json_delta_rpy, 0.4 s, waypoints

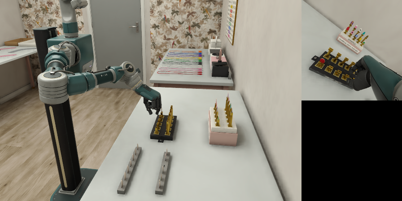R 512 -213 98, 9 -1 -100, 99 -10 9, 5, tips 15 32 125, 15 61 126, 6 44 74, -10 40 66, -21 39 59. Base. Camera 686 -1215 579, -17 91 -39, 98 17 -2

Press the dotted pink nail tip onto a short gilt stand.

{"arm": {"position": {"x": -30.9, "y": -154.2, "z": -16.9}, "rotation": {"roll": 0.5, "pitch": 1.6, "yaw": 0.4}, "thumb": {"thumb_x": 0.0, "thumb_y": -0.2, "thumb_z": 0.0}, "index": {"index_x": -0.2, "index_y": 0.2, "index_z": 0.0}, "middle": {"middle_x": -0.1, "middle_y": -0.1, "middle_z": -0.5}, "ring": {"ring_x": 0.0, "ring_y": 0.0, "ring_z": -0.4}, "little": {"little_x": -0.5, "little_y": 0.1, "little_z": -0.4}}, "base": {"forward": 0.0, "left": 0.2, "turn_left": 0.0}}
